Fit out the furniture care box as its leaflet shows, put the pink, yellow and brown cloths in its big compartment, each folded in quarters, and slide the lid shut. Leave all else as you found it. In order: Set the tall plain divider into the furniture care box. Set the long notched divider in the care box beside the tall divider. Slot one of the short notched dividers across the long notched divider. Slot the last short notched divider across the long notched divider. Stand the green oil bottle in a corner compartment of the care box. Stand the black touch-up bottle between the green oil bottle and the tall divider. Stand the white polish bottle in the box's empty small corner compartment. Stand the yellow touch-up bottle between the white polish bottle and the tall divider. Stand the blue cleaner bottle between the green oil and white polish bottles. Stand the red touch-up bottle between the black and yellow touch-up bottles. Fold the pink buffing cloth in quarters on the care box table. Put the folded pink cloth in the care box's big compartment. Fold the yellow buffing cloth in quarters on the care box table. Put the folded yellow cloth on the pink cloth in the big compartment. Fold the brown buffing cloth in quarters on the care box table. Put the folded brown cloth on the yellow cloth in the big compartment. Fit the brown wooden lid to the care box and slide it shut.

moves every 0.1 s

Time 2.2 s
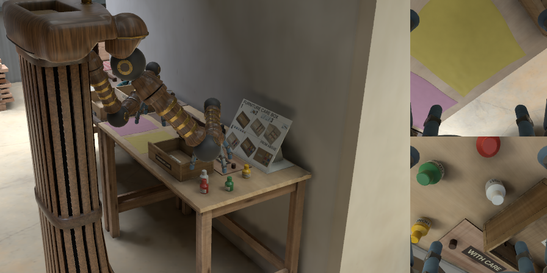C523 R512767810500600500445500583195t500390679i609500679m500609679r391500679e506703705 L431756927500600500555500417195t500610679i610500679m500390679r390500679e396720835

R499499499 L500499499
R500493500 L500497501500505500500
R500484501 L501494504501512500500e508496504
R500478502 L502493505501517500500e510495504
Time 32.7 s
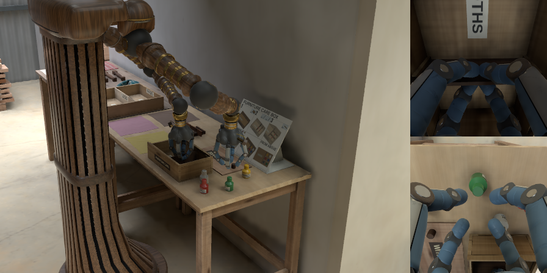C523 R534762797500600500402500520050t500465679i535500679m500535679r465500679e502649706 L474782856503600503520497598007t500513678i512501677m499487678r487499678e428688946

L499499500t497485491
Lt497485491
Lt497485490
Lt497485490
Lt497485491
Lt497485491
Lt497485491
Lt497485491
Lt497487492i485491491m509517489r517509489
Lt499494497i494496497m504507496r507504496
Lt500501500i501500500m500499500r499500500
Lt500501500
Lt500502500i502499500m501498500r499501500
Li502499500m501498500r498501500
Lt500504500i505499500m501495500r495501500
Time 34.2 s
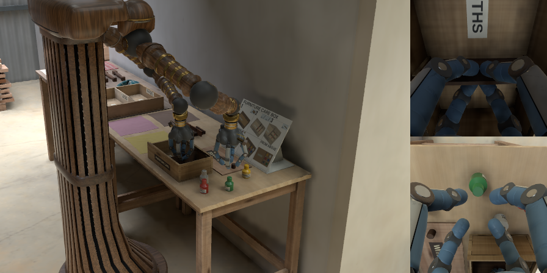C523 R534762797500600500402500520050t500465679i535500679m500535679r465500679e502649706 L474782856503600502520497598013t500517678i515502678m499484678r484499678e428688946

Lt500508500i509498500m501492500r491501500
Lt500509500i509498501
Lt500504500i505499501
Lr498501501
hold
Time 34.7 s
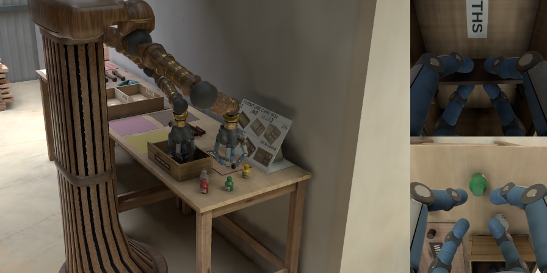C523 R534762797500600500402500520050t500465679i535500679m500535679r465500679e502649706 L474782856503600502521497598028t500524678i524500679m499477678r476500679e428688946

hold
Lt500499501
hold
L498500501
L498500502
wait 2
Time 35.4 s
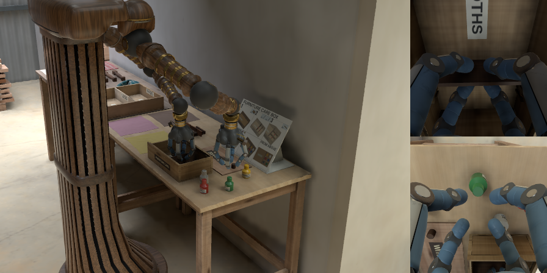C523 R534762797500600500402500520050t500465679i535500679m500535679r465500679e502649706 L474782857503600502521497598027t500523679i524500679m499476678r476500679e427688946

L499493500
L499487500
L499484500
L499483500
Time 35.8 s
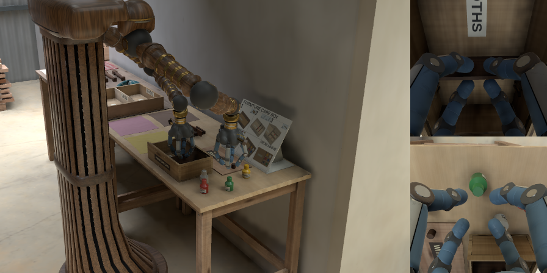C523 R534762797500600500402500520050t500465679i535500679m500535679r465500679e502649706 L474778856503600502521497598027t500523679i524500679m499476678r476500679e428687947

L499481501499498501500
L498478503498497501500
L498477504498496502500
L499478504499496502500
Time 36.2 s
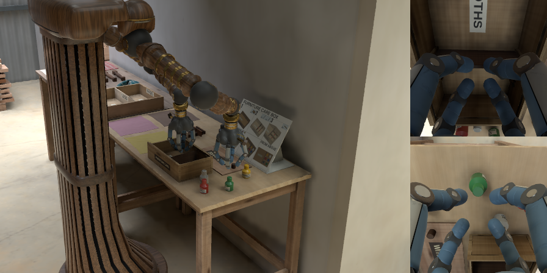C523 R534762797500600500402500520050t500465679i535500679m500535679r465500679e502649706 L474769857501600500517500599027t500523679i524500679m499476678r476500679e427685950

L499487503
L499495501
hold
hold
